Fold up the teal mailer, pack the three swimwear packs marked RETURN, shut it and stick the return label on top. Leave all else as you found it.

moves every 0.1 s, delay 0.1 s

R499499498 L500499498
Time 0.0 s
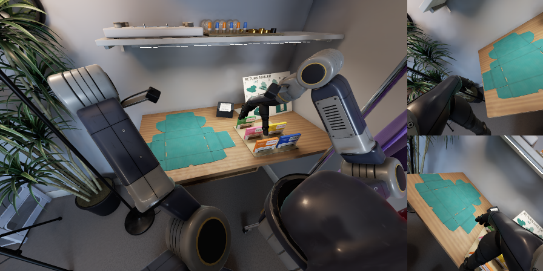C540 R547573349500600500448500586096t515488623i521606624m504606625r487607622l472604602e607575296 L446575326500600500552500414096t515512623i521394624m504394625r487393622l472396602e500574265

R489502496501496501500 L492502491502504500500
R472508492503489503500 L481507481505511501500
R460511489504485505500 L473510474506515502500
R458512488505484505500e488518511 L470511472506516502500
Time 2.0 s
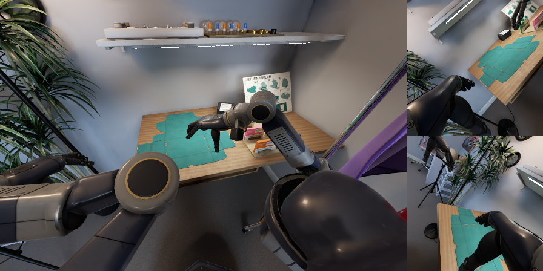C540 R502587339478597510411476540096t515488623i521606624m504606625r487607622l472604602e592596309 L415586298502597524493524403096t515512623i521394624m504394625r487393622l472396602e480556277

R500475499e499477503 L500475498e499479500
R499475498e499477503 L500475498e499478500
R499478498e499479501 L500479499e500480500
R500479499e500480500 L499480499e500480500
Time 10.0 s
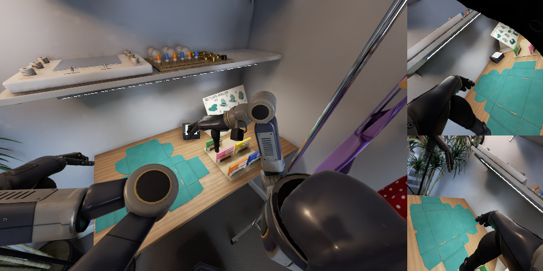C540 R502587339477597510412475540096t515488623i521606624m504606625r487607622l472604602e566613314 L415587298502597524494524403096t515512623i521394624m504394625r487393622l472396602e477566279

Re467508503
hold
hold
hold
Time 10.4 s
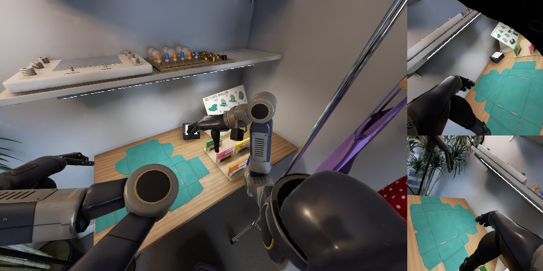C540 R502587339477597509411476540096t515488623i521606624m504606625r487607622l472604602e554617315 L415587298502597524494524403096t515512623i521394624m504394625r487393622l472396602e478566279

hold
R492514511500497500500t500507501i500493501m500492500r500493500l500495503e507508490 L492515508501503500500t500493501i500507501m500508500r500508500l500505503e497491501
R484530523500493501500t500512501i500488501m500488500r500488500l500491505e514514480 L485530518501506499500t500489501i500512501m500512500r500512500l500509505e493481502
R481536528501492502500t500512501i500486501m500488500r500488500l500491504e508515480 L483536522502508499500t500488501i500514501m500512500r500512500l500509504e486479504
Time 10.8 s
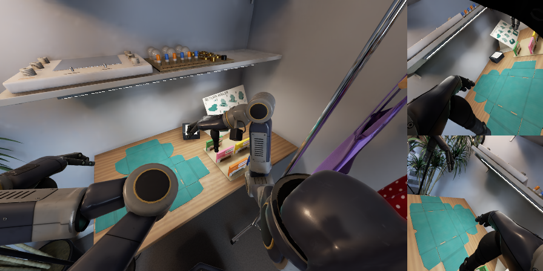C540 R500589341477597509411476538096t515490624i521604625m504604625r488605622l472603603e555618314 L414589300502597524492524403096t515510624i521396625m504396625r488395622l472397603e477565279

R481536528501492502500t500512500i500489500m500488500r500488500l501490504e498514485 L484536522502508500500t500488500i500511500m500512500r500512500l501510504e481493506
R481536527501492502500t500512500i500489500m500488500r500488500l501492503e493511489 L484535521502507500500t500488500i500511500m500512500r500512500l501508503e478509506
R482535527501492502500t500512500i500489500m500488500r500488500l500486502 L483535521502507500500t500488500i500511500m500512500r500512500l500513502e477518507
R482535528501492502500t500512500i500489500m500488500r500488500l500486501e496502498 L483535521503507500500t500488500i500511500m500512500r500512500l500514501e474519505
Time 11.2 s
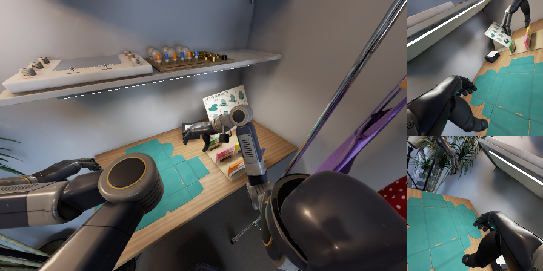C540 R492605353474596506407474527066t515506624i521587626m504588625r488588622l473591609e556624307 L407605310507596526481526405067t515494624i521413626m504412625r488412622l473409609e469561281

R482535528501493502500t500511500i500488500m500488500r500488500e491502501 L484536521503507500500t500489500i500512500m500512500r500512500e474519504
R482535527501493502500t500510500i500488500m500488500r500488500l500491499e485501503 L484536521502507500500t500490500i500512500m500512500r500512500l500509499e473520502
R481535527501492502500t500509500i500494500m500495500r500495500l500497500 L484535521502508500500t500491500i500506500m500505500r500505500l500503500e471519501
R481535528502492502500t500503500i500496500m500495500r500495500l500496500 L484535521502508500500t500498500i500504500m500505500r500505500l500504500
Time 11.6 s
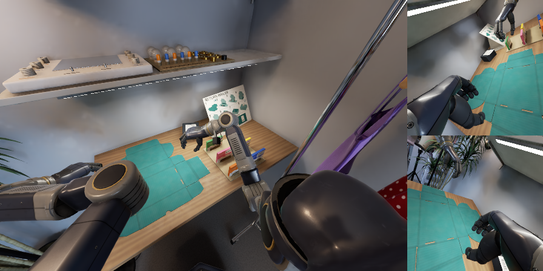C540 R485621366471596503406471516037t515520624i521572626m504572625r488573622l472575609e551624307 L401621320510596527470529409038t515481624i521428626m504428625r488427622l472424609e458570283

R482535528502492502500t500503500l500497500 L484535521502507500500t500497500i500502500l500504500
R482534528501493502500t500502499i500496499m500498499 L484535521503507500500t500498499i500503499m500501499
R482533527501493502500t501509498i500494499m500497499 L484535520503507500500t501490498i500506499m500502499l500502500
R483531524501493502500t500502500i500498500m500499500 L485532519502506500500t500498500i500501500m500501500
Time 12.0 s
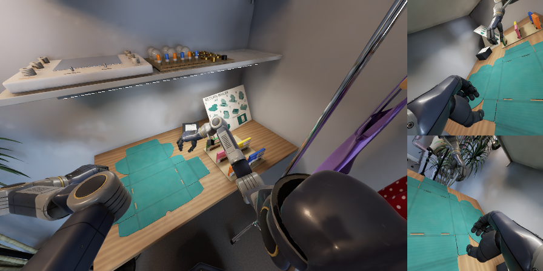C540 R478635377469595501405469505029t515524624i521568626m504568625r488568622l472571609e546620314 L395635329514595528461531413030t515476625i521432626m504432625r488432622l472429609e445579282

R485528523501494502500t500505499i500498499m500498500 L486528517502506500500t500494499i500503499m500503500
R489520517501495501500t499497501i500503500m500501500 L490521512502504500500t499503501i500497500m500500501
R495509507 L495511505501502500500
Ri500503501 Li500497501
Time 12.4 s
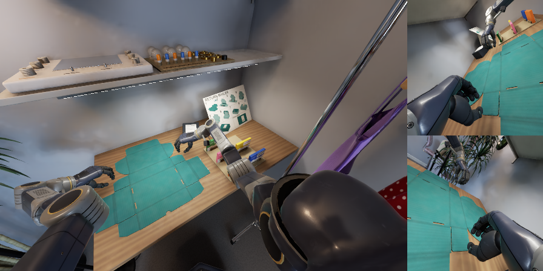C540 R470649388467594497406466494021t515530623i521564624m504566625r488568622l472570609e538609323 L389649338518594529453534419021t515470623i521436624m504434625r488432622l472430609e431586277

Lm500499500
hold
hold
hold
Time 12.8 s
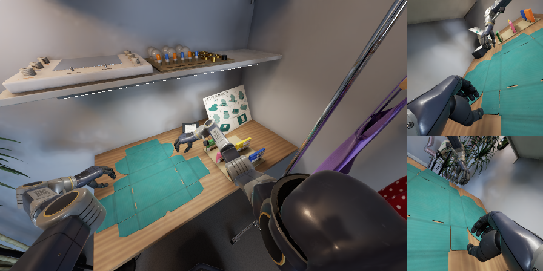C540 R470650389466594498406466494026t515527624i521567625m504567625r488568622l472570609e537609323 L388650338518594529452534419026t515473624i521433625m504433626r488432622l472430609e429587277

R499499498 L500499498
hold
R500498497
hold
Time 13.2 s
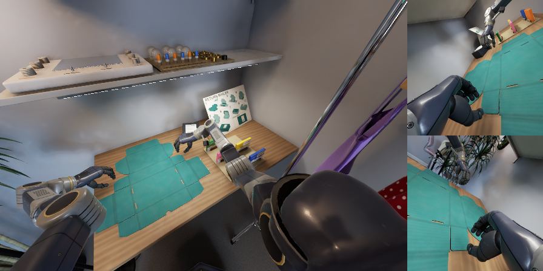C540 R470650389467594498406467494026t515527624i521567625m504567625r488568622l472570609e538609323 L388650338518594529452534419026t515474624i521433625m504433626r488432622l472430609e430587277

hold
hold
L500499498e500508497
Le501517494
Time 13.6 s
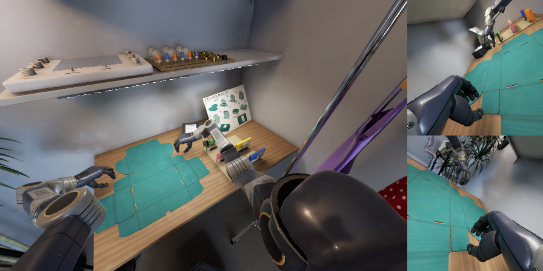C540 R470650388467594498406467494026t515527624i521567625m504567625r488568622l472570609e538609323 L388650338518594530452534419026t515474624i521433625m504433626r488432622l472430609e430587277

Le501521492
Le500521491
L500500499e499521490
Le497520489
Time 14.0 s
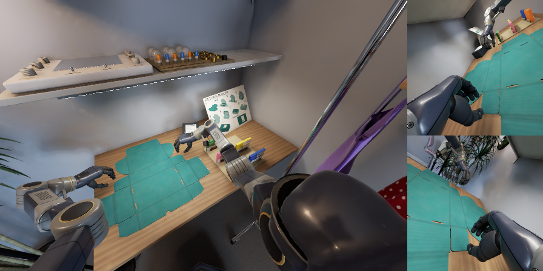C540 R470650388467594498406467494026t515527624i521567625m504567625r488568622l472570609e538609323 L388650338517594529452534419026t515474624i521433625m504432626r488432622l472430609e431595274

Le495519488
Le495517488
Le495516488
Le494515487
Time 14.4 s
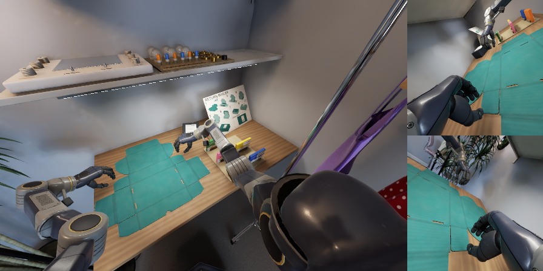C540 R470649388467594498406467494026t515527624i521567625m504567625r488568622l472570609e538609323 L388650338518594529452534419026t515474624i521433625m504432626r488432622l472430609e430603269

Le492514486
Le491513486
Le490512486
Le490510486
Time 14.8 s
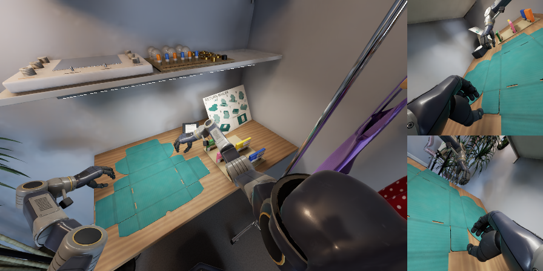C540 R470649388467594498406467494026t515527624i521567625m504567625r488568622l472570609e538609323 L388650338518594529452534419026t515474624i521433625m504432626r488432622l472430609e428610264

Le489508486
Le488508485
Le488507486
hold
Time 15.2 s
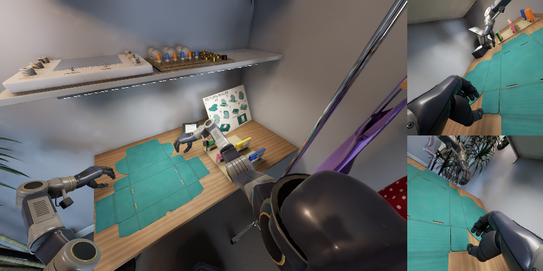C540 R470650388467594498406467494026t515527624i521567625m504567625r488568622l472570609e538609323 L388650338517594529452534419026t515474624i521433625m504432626r488432622l472430609e424614257

Le495500496
L501499499
hold
hold
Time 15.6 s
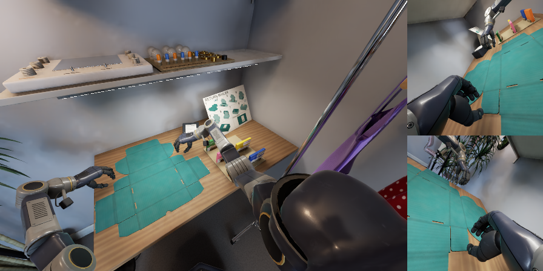C540 R470649388467594498406467494026t515527624i521567625m504567625r488568622l472570609e538609323 L388650338518594529452534419026t515474624i521433625m504432626r488432622l472430609e421616254

R500512499 L503512502
R499524499 L504524504
R499523499 L504523503
R500515499 L501515500
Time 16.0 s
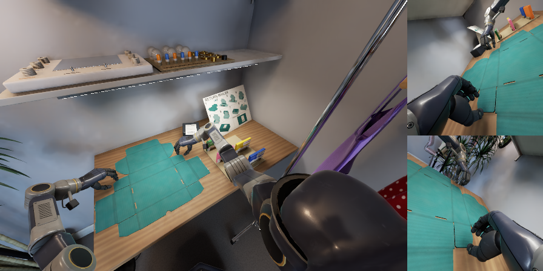C540 R470655389467594497406466494026t515527624i521567625m504567625r488568622l472570609e536609323 L389655339518594529452534419026t515474624i521433625m504432626r488432622l472430609e421616254

R500507499 L501508498
hold
R501500498t500499500 L501501499
hold
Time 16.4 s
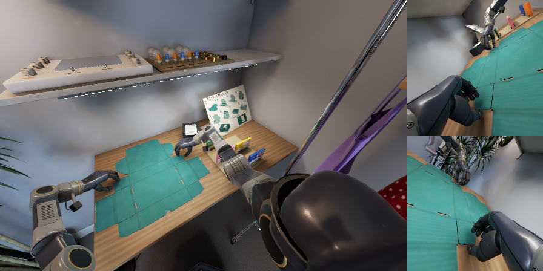C540 R469659389467594498406467494025t515527624i521567625m504567625r488568622l472570609e535608324 L389659340518594530452534419025t514473624i521433625m504432626r488432622l472430609e421616254

hold
R496500496 L504500502t501502501
R492499494t501498501 L507500503
R490499493 L502500499
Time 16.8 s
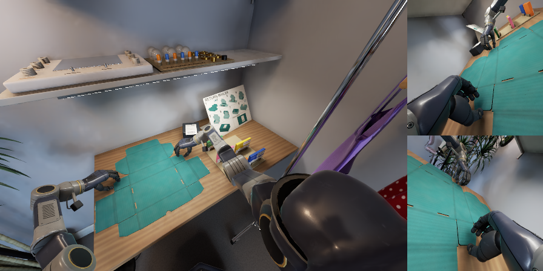C540 R468659388467594498406467494025t515527624i521567625m504567625r488568622l472570609e535608323 L390659340517594529452534419026t515473624i521433625m504432626r488432622l472430609e421616255

R490500492 L494501494
R485501488500500501500 L486501490
R481501486 L482501488t501502500
R482501487 L484501489
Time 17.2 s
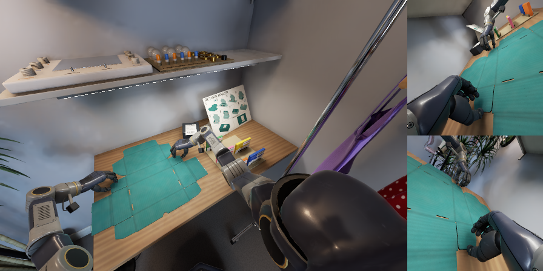C540 R464659386466594498406466494028t514524625i521567625m504567625r488568622l472570609e533611321 L387659339517594529452534419026t515473625i521433625m504432626r488432622l472430609e419615254

R487502490500500500500t503502500 L489501491
R493502494 L495501495500500500500
Rt503503499 Lt500503500
R499502497
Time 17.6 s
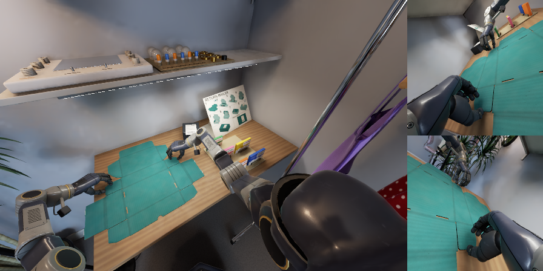C540 R459659383466594499406466494028t514524625i521567625m504567625r488568622l472570609e532613319 L382659336517594530453534419025t515473624i521433625m504432625r488432622l472430609e416614253

Rt504504499
hold
L504500500
R499499498t504504500 L508499501
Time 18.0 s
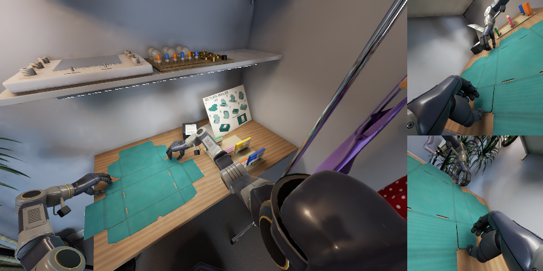C540 R459659383466594499406466494027t514525624i521567625m504567625r488568622l472570609e532613319 L382659335517594530453534419027t515474624i521433625m504432625r488432622l472430609e416614253

R499495498 L507495501500500500500
R499489498 L505490501
R497483497t503506499 L505484501t503496500
R495479495t503506499e503497503 L507479502t503494500
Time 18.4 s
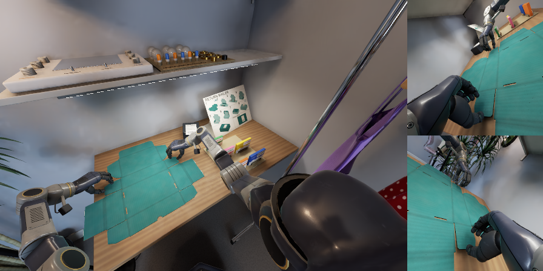C540 R459656382467594498406467494028t516524625i521567625m504567625r488568622l472570609e533613319 L384656336517594529453534419033t513480625i521433625m504432626r488432622l472430609e419615253

R492477492t503507499 L510477504t504492500
R488477490 L514477507t505489499
R484480488t503508499 L518479509t505488499
R485484489 L516484509t506486498
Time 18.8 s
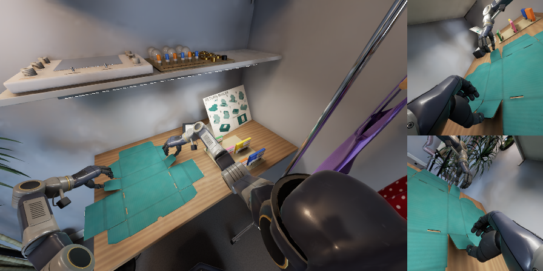C540 R455647380466594499406466494028t515524625i521567625m504567625r488568622l472570609e534614319 L387647338516594530453534419034t512482625i521433625m504432626r488432622l472430609e421616255

R504494501 L498495498500500499500t506485498
R524507515t503507499 L478508485t506486498
R527523517t500500499 L474523483t501496499
R516533508t498496500 L485533489t498504501
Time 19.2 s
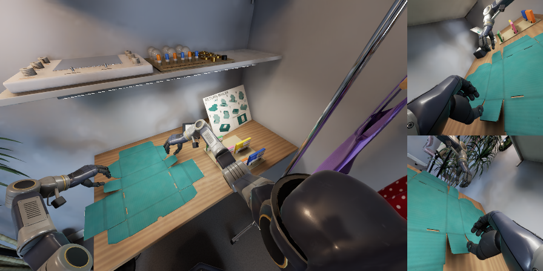C540 R459647383466594498406466494021t518532624i521567625m504567625r488568622l472570609e535613320 L383647336517594529453534419020t518467624i521433625m504432626r488432622l472430609e420615254

R496528495t498495501 L505528501t497507501
R479512485t498496501 L521513512
R473490481 L529491516
R472474481 L531473517
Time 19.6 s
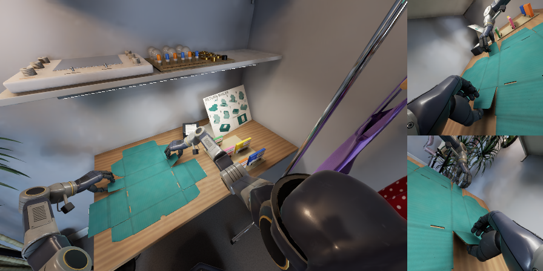C540 R457656381466594498406466494026t515527624i521567625m504567625r488568622l472570609e533614319 L385657337517594529453534419027t515474625i521433625m504432626r488432622l472430609e420616253

R468476478 L535475520
R464487476e488501497 L539488522
R463505476t501504499e486501496 L538506522t502497500
R468518479 L533518520
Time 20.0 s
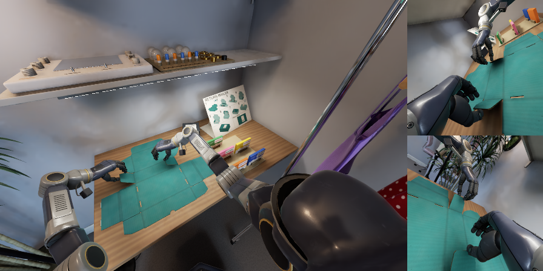C540 R443648372466594498406466494028t514525625i521567625m504567625r488568622l472570609e529616316 L400648346517594529453534419028t514476625i521433625m504432626r488432622l472430609e428618256

R479522485t500501500 L523521513
R489519491t500499500 L513518507
R495511495 L506511503t501498499
R499500497 L503500500
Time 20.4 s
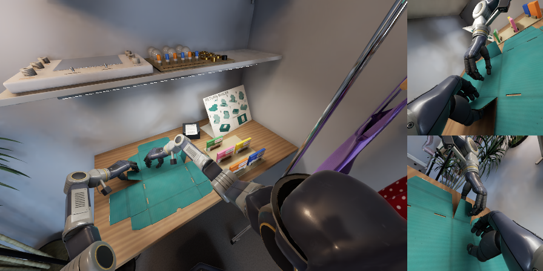C540 R433657366466594498406466494025t515527624i521567625m504567625r488568622l472570609e525617313 L410657352517594529453534419026t515474625i521433625m504432626r488432622l472430609e432619257

R503477498500499500500 L501477496
R509457497500498500500 L500457490500501500500
R521454490500496500500 L500454476500504500500t500501500
R533464481500494500500 L501465462500506500500
